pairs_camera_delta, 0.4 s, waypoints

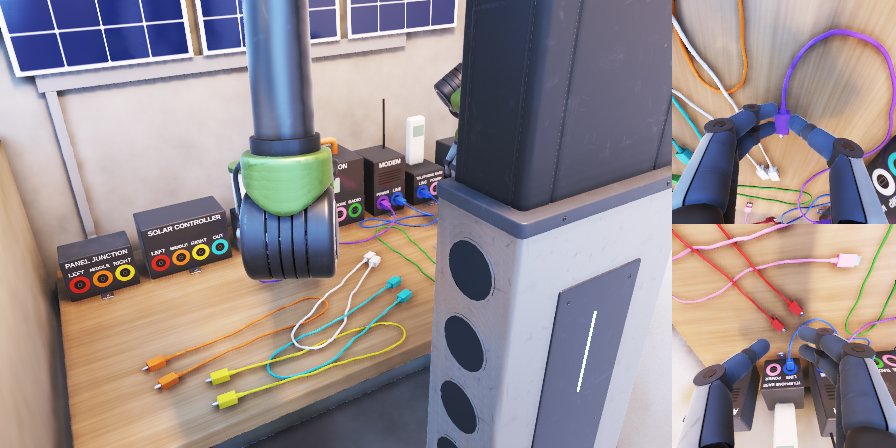R 302 -112 1209, -4 82 58, -88 24 -40, 31, tips 0 -24 145, 12 23 146, -12 23 147. L -57 81 1053, 10 87 48, -56 -35 75, 10, tips 0 12 143, 12 -15 146, -12 -15 146. Base. Camera 584, -4 -89 -45

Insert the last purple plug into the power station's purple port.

R: position x=+0 y=+0 z=+0 rotation rx=-0.8 ry=-0.7 rz=-0.1 grip=+1 thumb thumb_x=+0 thumb_y=+0 thumb_z=+0 middle middle_x=+0 middle_y=+0 middle_z=+0 | L: position x=+0 y=-9 z=-4 grip=-10 thumb thumb_x=+0 thumb_y=-26 thumb_z=-14 index index_x=+0 index_y=+25 index_z=-12 middle middle_x=+0 middle_y=+26 middle_z=-12 | base forward=+0 left=+1 turn_left=+0.0
